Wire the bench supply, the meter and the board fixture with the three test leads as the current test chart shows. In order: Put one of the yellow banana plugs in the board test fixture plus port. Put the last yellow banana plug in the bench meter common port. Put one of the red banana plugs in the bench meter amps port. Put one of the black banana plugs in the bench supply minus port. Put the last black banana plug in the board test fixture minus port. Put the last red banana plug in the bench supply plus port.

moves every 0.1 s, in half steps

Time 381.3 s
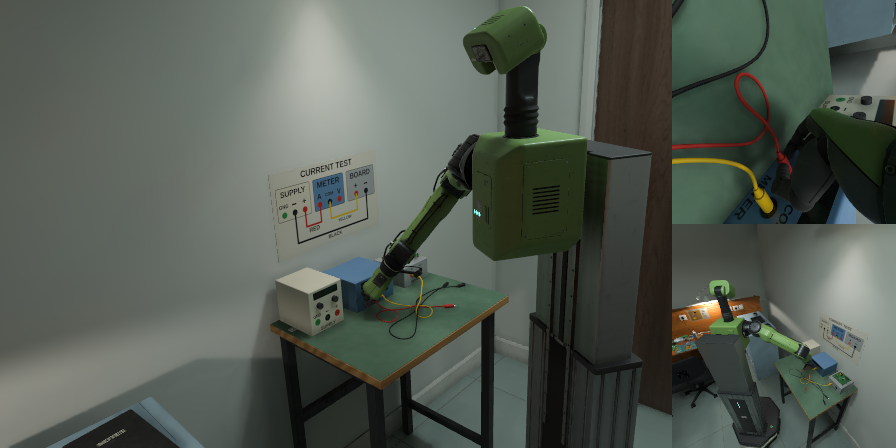C517 R515697648474572565433535434001t519536606i518559608m507545563r490543556e587595631

R493498513498500502500
R493498511498500502500
R493496513
R495498512t501521486i504479486
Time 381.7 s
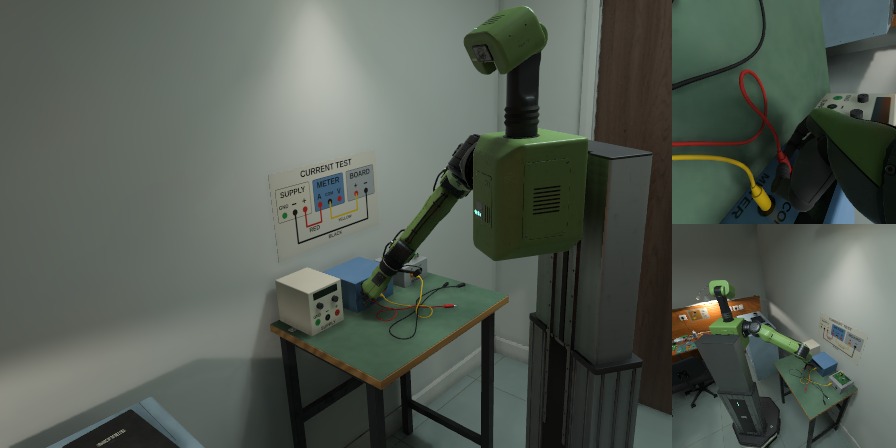C517 R515696649474572564433534434001t520536606i519559608m507545563r490543556e587595631

R497500512
R497502512500500500500
R497504510498500502500
R497504510498502502500
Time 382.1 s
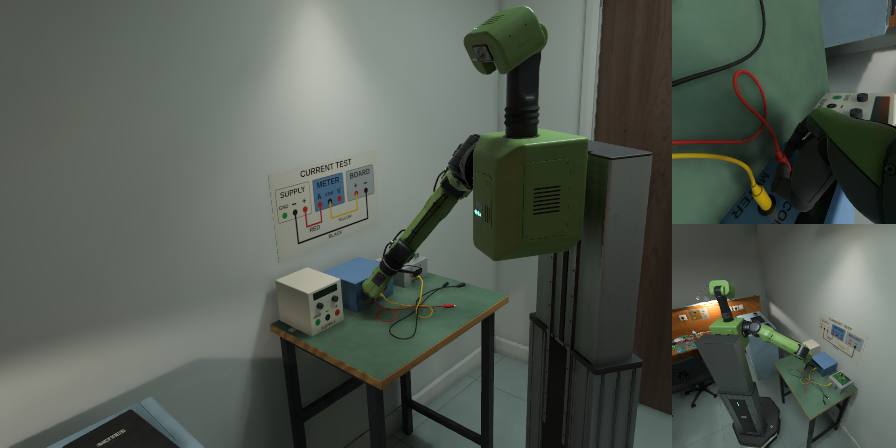C517 R514697649473573563433532433001t520536606i519559608m507545563r490543556e587595631

R495504510498502502500
R495502508
R495502508
R495500508
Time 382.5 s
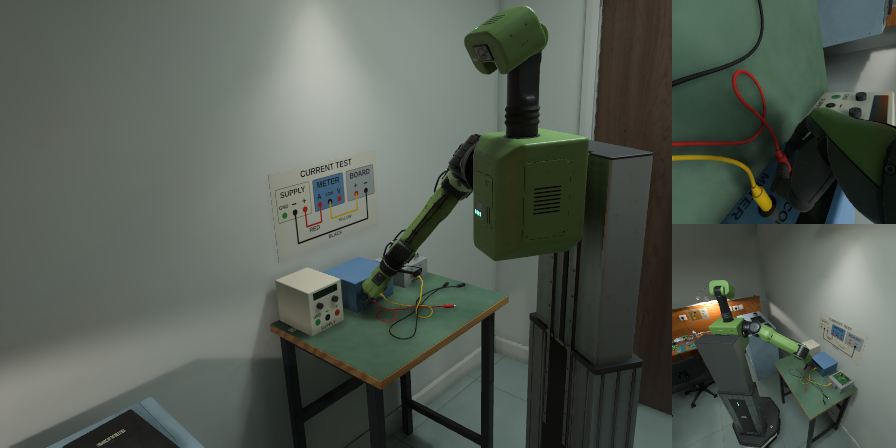C517 R514697649472573563432531434001t520536606i519559608m507545563r490543556e587596630

R493498509
R493498511
R493500515500500502500
R493500517498500502500
